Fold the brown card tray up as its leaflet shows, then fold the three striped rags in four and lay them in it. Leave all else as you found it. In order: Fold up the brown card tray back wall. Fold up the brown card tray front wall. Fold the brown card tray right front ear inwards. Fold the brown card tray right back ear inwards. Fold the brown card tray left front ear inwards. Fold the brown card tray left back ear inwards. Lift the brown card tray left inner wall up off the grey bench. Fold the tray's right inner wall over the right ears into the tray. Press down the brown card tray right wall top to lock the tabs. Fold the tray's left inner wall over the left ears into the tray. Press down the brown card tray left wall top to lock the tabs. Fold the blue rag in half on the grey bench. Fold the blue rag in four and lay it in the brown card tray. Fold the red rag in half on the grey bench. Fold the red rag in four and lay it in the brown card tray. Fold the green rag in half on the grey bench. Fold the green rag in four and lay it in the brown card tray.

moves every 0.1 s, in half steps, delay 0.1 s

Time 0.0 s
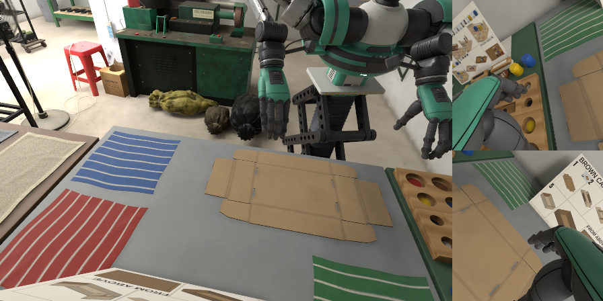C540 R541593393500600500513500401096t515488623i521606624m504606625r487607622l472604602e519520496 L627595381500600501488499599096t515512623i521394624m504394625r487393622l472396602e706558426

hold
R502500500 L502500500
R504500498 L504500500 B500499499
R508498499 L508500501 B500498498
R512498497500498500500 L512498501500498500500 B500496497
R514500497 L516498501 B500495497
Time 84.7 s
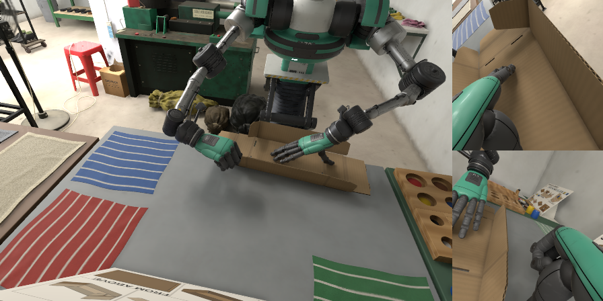C540 R519628387555583494572449452031t506495623i521542564m505540564r490537558l472536554e491587477 L576644408504600498598496479096t516538605i526356596m510345599r482355597l462376585e666582446

R517492549498500496500
R519490547496500496500
R521492545494502498500
R525490544492506503500t505500500e468524566
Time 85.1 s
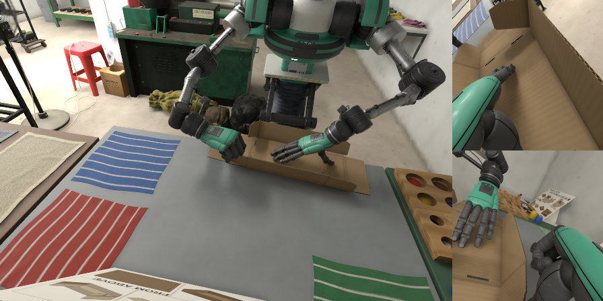C540 R522626396556582491571447453032t505494623i521542564m505540564r490537558l472536554e482593491 L576644408504600498598496479096t516538605i526356596m510345599r482355597l462376585e666582446

R529492540490508505500t507500500e470520566
R536492534487510507500t505499500
R540496527487510507500t503499500
R545498521485510509500t505499501
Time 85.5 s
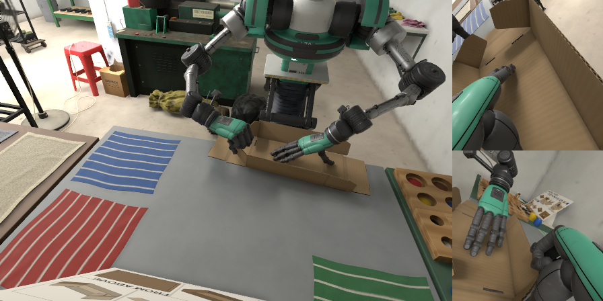C540 R528624403550584481570447452033t510493623i521542564m505540564r490537558l472536554e476595503 L576644409504600498598496479096t516538605i526356596m511345599r482355597l462376585e666582446

R545502511485514509500t504499500
R546502501487516509500
R547504489492516505500t504500500
R547504479496512502500t505500501
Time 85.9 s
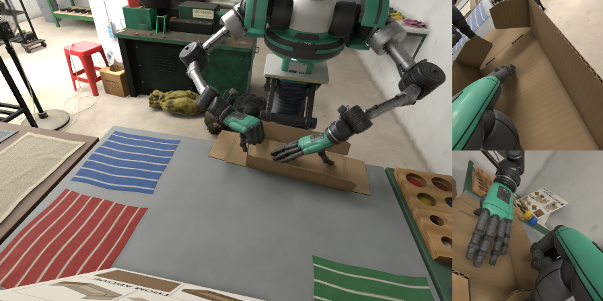C540 R537625403542585469569447450035t513492623i521542564m505540564r490537558l472536554e474596507 L576644409504600498598496479096t516537605i526356596m511345599r482355597l462376585e666582446

R542508469500510498500t503500500
R534510464500510498500t503500500
R522506473t504501500
Rt504500500
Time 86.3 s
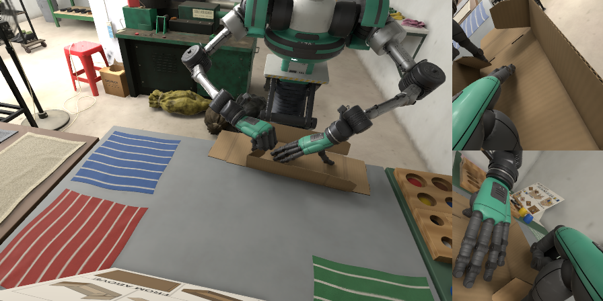C540 R544626398541585466565447446036t517490623i521542564m505540564r490537558l472536554e477597503 L576644409504600498598496479096t516538605i526356596m511345599r482355597l462376585e666582446

hold
Rt502500500
hold
Rt499501501
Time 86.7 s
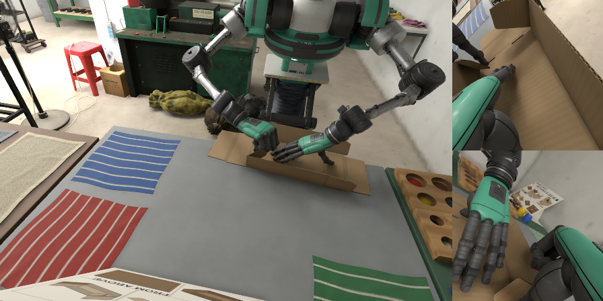C540 R544626397541585466565447446036t521490623i521542564m505540564r490537558l472536554e478597502 L576644409504600498598496479096t516538605i526356596m511345599r482355597l462376585e666582446

R491498507t496501500
R476492522500498500500t495501500
R460490529500496500500t495502500
R448494523t495501500
R443500510t491501500
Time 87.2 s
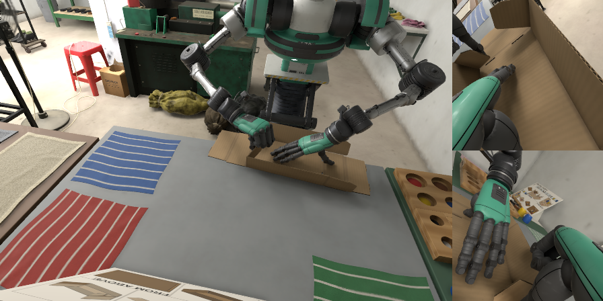C540 R539624402541585466566447447035t516491623i521542564m505540564r490537558l472536554e474595508 L576644409504600498598496479096t516538605i526356596m511345599r482355597l462376585e666582446

R442506498t491501499
R446504496t492501499
R454496505
R461490515502498500500
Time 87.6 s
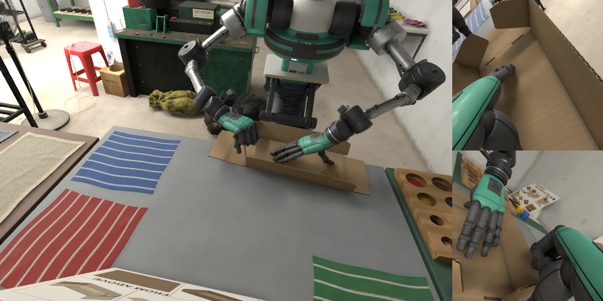C540 R528625403542585467566447447034t506492622i521542564m505540564r490537558l472536554e472594511 L576644409504600498598496479096t516538605i526356596m511345599r482355597l462376585e666582446

R463486520
R473490516500496500500
R486494507500498500500
hold
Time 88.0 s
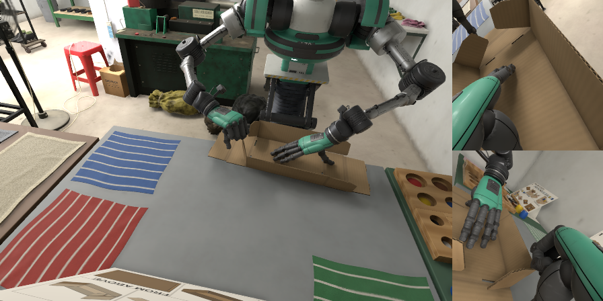C540 R521622406542585467567447448034t505492622i521542564m505540564r490537558l472536554e470592514 L576644409504600498598496479096t516538605i526356596m511345599r482355597l462376585e666582446

hold
R494478500 L504514504
R490454501 L506510504502502498500
R486436501 L506510504502500498500
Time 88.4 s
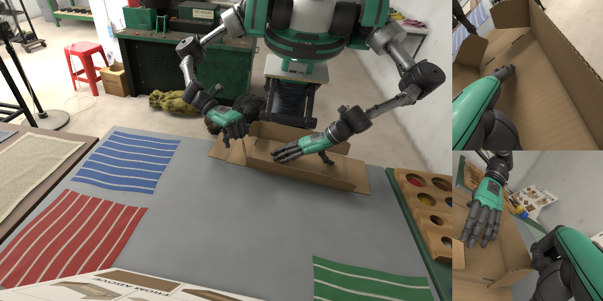C540 R520620406542585467567447448034t505492622i521542564m505540564r490537558l472536554e469590514 L576644409504600499598496479096t516537605i526356596m511345599r482355597l462376585e666582446

R490442501 L504510504500498498500
R494460506503494508500 L504512506500496498500
R499482510509486517500 L504512506500494498500i501499499m489501502
R501492512511482521500 L504512506502494496500m487502502
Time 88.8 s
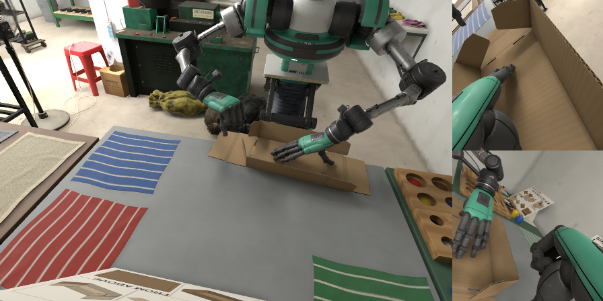C540 R519610407540587470570450449034t505492622i521542564m505540564r490537558l472536554e466585513 L576644409503600499598497481096t513537605i526356596m513346601r482355597l462376585e667583447

R503494512511480521500 L504512506500494496500m487503504
R503494512511480519500 L504510504500492498500m487506506
R503496514511482519500 L504510504502492500500m489509508
R503496514511482521500 L502510504502492498500m493508508
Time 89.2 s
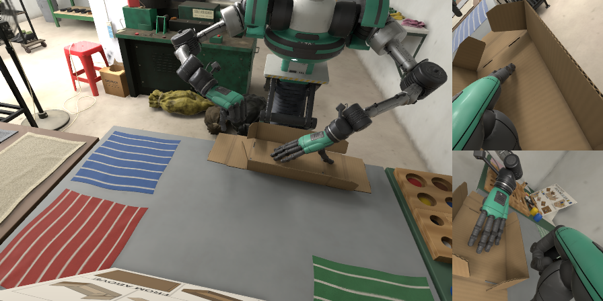C540 R519609411531593481583464456034t505492622i521542564m505540564r490537558l472536554e467582507 L576644410504600499599496484096t512537606i527355595m499345600r482355597l462376585e668582447

R503494512511482521500 L502512504502490498500
R503494512511480521500 L504512504500490498500
R503496512511480521500 L504512504502490498500
R505496512511482521500 L504512504502492498500e506494500
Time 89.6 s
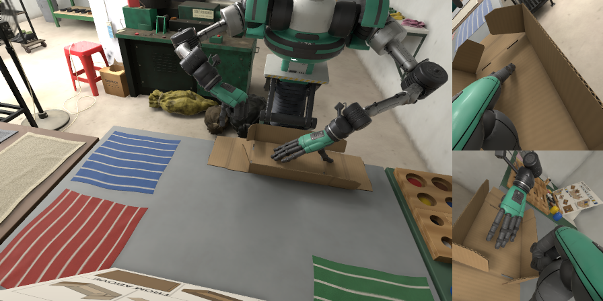C540 R519608414518598491592480466034t505492622i521542564m505540564r490537558l472536554e468580502 L576644411503600499599496488096t512537606i527355595m497346601r482355597l462376585e669582448

R505496512509484519500 L504512504502490498500
R501496508505488512500
hold
hold
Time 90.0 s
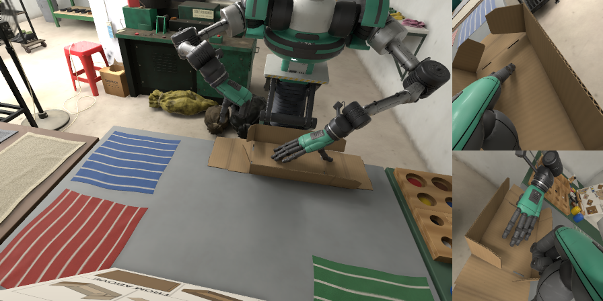C540 R519607416508600497596491475034t505492622i521542564m505540564r490537558l472536554e469578498 L576644411503600499600497492096t511537605i527355595m497346601r482355597l462376585e670581448

hold
Rt503499501i500497504m500500501
Rt504499501i499495526m500498512r501498504l500499501
Rt507497501i500512553m500510541r500499529l503496513
Rt507497500i501551557m499541557r498521556l504506540
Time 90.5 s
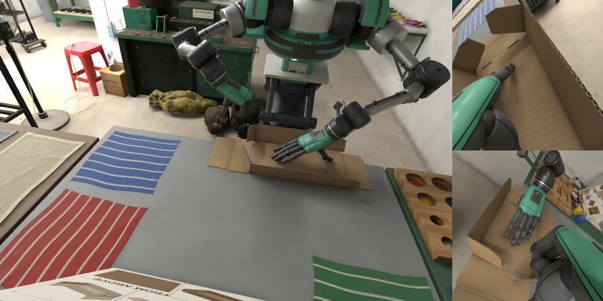C540 R519607416508600497596491475032t507491623i520538571m505539567r490537559l472536554e469578498 L576644411503600499600497492096t511537605i527355595m497346601r482355597l462376585e670581448

Rt506497500i501563536m499565547r494563557l504540552
Ri500549509m499556522r498565535l493567536
Ri500522497m499531503l493560509
Ri500510497m500511499r502518498l499530496
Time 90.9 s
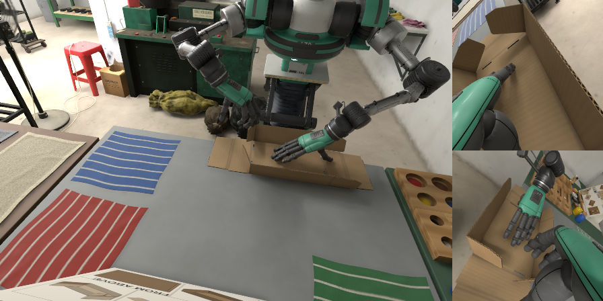C540 R519607416508600497596491475096t515488623i521599626m504600626r486593623l471583610e469578498 L576644411503600499600497492096t511537605i527355595m497346601r482355597l462376585e670581448

Rr500510498l501511495
Ri500506498r500507499l500507496 L504498502
Rm500501500 L508476501
L508454499m511500501
